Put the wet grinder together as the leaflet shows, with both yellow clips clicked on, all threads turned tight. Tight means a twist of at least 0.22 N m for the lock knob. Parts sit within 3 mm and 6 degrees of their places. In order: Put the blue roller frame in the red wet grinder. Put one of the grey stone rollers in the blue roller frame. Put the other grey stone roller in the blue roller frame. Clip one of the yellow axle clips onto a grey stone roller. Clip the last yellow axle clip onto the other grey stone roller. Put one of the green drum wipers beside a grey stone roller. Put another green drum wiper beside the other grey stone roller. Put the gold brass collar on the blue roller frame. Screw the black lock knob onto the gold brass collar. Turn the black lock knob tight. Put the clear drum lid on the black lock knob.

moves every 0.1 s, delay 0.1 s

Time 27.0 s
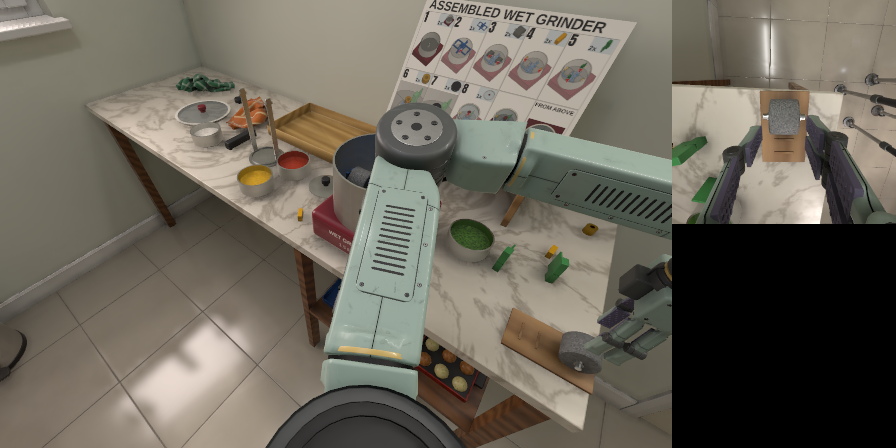C546 R609614299500600500442500419051e525553333

R500511500500501500511
R501521499
R501525499500501500500
R500519500
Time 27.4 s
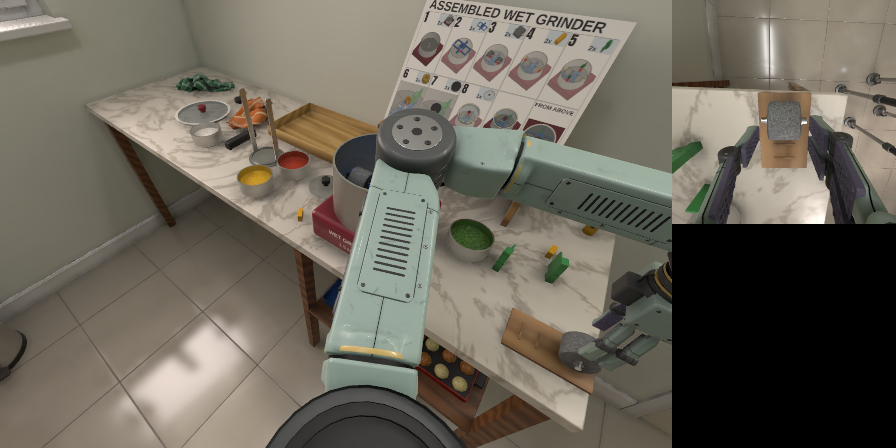C546 R609619299500600500441500419061e525555333

R499511500
hold
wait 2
R500500500500500500460
R500500500500500500460
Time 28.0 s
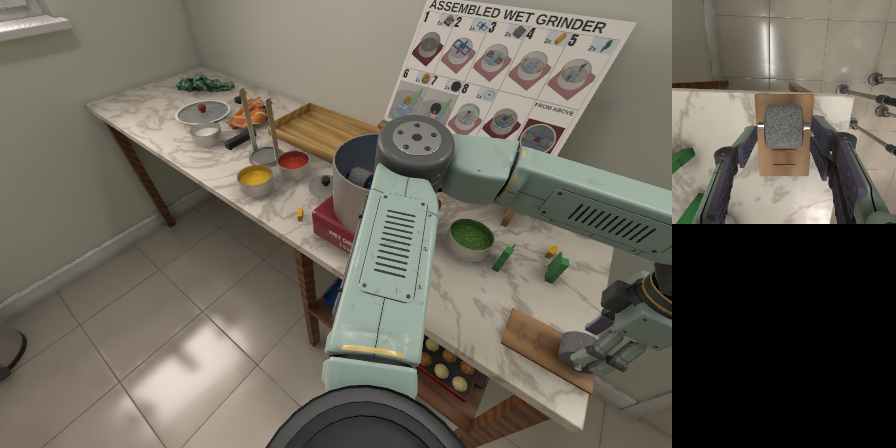C546 R609623299500600500441500420062e525557334

R500500500500500500460
R500500500500500500460
R500500500500500500460
R500500500500500500490
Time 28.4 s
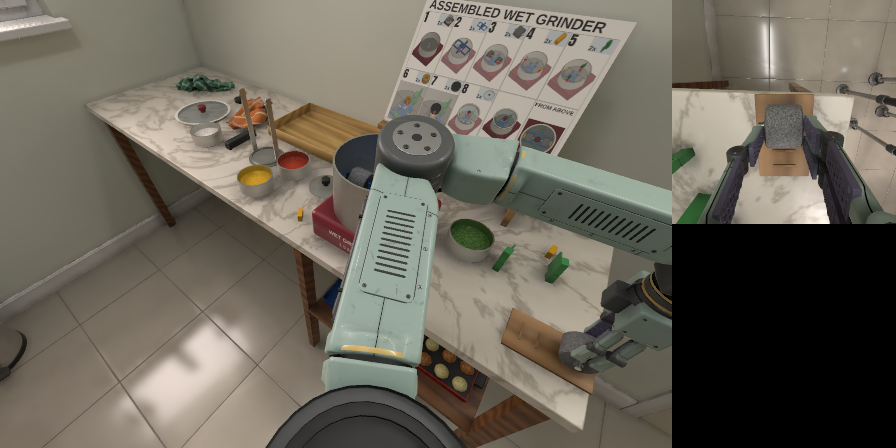C546 R609623299500600500441500420045e525557334

R500500500500500500490
R500500500500500500490
R500494500
R499483502
